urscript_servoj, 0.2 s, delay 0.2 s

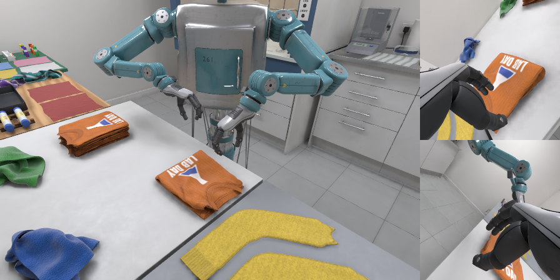R joints 42 57 -64 136 46 -36 11, 346 -65 943, 15 32 -93, 40 84 36, 54, tips 15 12 124, 21 82 125, 4 82 125. L joints 62 38 -64 103 59 -62 9, 510 98 932, 1 0 -100, -66 75 0, 55, tips 15 -12 124, 21 -82 125, 4 -82 125. Torso joints 329. Base. Camera 1145 164 1364, -83 -16 -54, -19 98 0
servoj([0.7280, 0.9979, -1.1207, 2.3800, 0.8055, -0.6366, 0.1920]) # right
rq_move(110) # right
set_thumb([0.015, 0.012, 0.124]) # right
set_index([0.021, 0.082, 0.125]) # right
set_middle([0.004, 0.082, 0.125]) # right
servoj([1.0879, 0.6552, -1.1193, 1.7902, 1.0212, -1.0810, 0.1655]) # left
rq_move(110) # left
set_thumb([0.015, -0.012, 0.124]) # left
set_index([0.021, -0.082, 0.125]) # left
set_middle([0.004, -0.082, 0.125]) # left
set_torso([0.329])
set_base([0.000, 0.000, 0.0000])

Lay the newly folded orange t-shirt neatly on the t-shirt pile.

servoj([0.8705, 1.1097, -1.2159, 2.2078, 1.2394, -0.4211, -0.1930]) # right
rq_move(109) # right
servoj([0.9640, 0.6163, -1.1071, 1.9779, 0.5828, -1.1580, 0.6329]) # left
set_middle([0.004, -0.081, 0.125]) # left
set_base([0.000, 0.000, -0.0001])
